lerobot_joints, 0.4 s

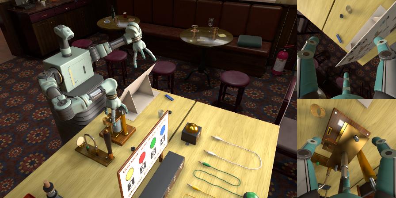R joints 90 29 -83 105 -129 118 -144, 482 -109 158, 2 1 -100, 100 0 2, 137, tips 0 -76 146, 66 38 147, -66 38 147. L joints 111 54 -73 112 -139 142 -112, 463 301 363, 32 6 -94, -38 -90 -19, 142, tips 0 82 147, 71 -41 147, -71 -41 147. Torso joints 317. Base. Camera 1232 -928 1085, -42 69 -59, 87 50 -3
{"right_j1.pos": 90.1, "right_j2.pos": 29.5, "right_j3.pos": -83.4, "right_j4.pos": 104.7, "right_j5.pos": -129.1, "right_j6.pos": 117.8, "right_j7.pos": -144.2, "right_grip.pos": 96, "right_thumb_x.pos": 0.0, "right_thumb_y.pos": -76.4, "right_thumb_z.pos": 146.5, "right_index_x.pos": 66.4, "right_index_y.pos": 38.3, "right_index_z.pos": 146.6, "right_middle_x.pos": -66.1, "right_middle_y.pos": 38.2, "right_middle_z.pos": 146.6, "left_j1.pos": 111.5, "left_j2.pos": 54.4, "left_j3.pos": -73.2, "left_j4.pos": 112.0, "left_j5.pos": -138.7, "left_j6.pos": 141.9, "left_j7.pos": -111.8, "left_grip.pos": 100, "left_thumb_x.pos": 0.0, "left_thumb_y.pos": 82.0, "left_thumb_z.pos": 146.6, "left_index_x.pos": 71.1, "left_index_y.pos": -41.0, "left_index_z.pos": 146.5, "left_middle_x.pos": -71.1, "left_middle_y.pos": -41.0, "left_middle_z.pos": 146.5, "t1.pos": 316.7, "forward.pos": 0.0, "left.pos": 0.0, "turn_left.pos": 0.0}

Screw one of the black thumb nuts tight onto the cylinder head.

{"right_j1.pos": 91.2, "right_j2.pos": 29.5, "right_j3.pos": -83.2, "right_j4.pos": 104.7, "right_j5.pos": -128.4, "right_j6.pos": 118.4, "right_j7.pos": -144.5, "right_grip.pos": 96, "right_thumb_x.pos": 0.0, "right_thumb_y.pos": -76.4, "right_thumb_z.pos": 146.4, "right_index_x.pos": 66.5, "right_index_y.pos": 38.2, "right_index_z.pos": 146.5, "right_middle_x.pos": -66.3, "right_middle_y.pos": 38.1, "right_middle_z.pos": 146.5, "left_j1.pos": 111.5, "left_j2.pos": 54.4, "left_j3.pos": -73.2, "left_j4.pos": 112.0, "left_j5.pos": -138.7, "left_j6.pos": 141.9, "left_j7.pos": -111.8, "left_grip.pos": 100, "left_thumb_x.pos": 0.0, "left_thumb_y.pos": 82.0, "left_thumb_z.pos": 146.6, "left_index_x.pos": 71.1, "left_index_y.pos": -41.0, "left_index_z.pos": 146.5, "left_middle_x.pos": -71.1, "left_middle_y.pos": -41.1, "left_middle_z.pos": 146.5, "t1.pos": 316.7, "forward.pos": -0.1, "left.pos": -0.1, "turn_left.pos": 0.0}
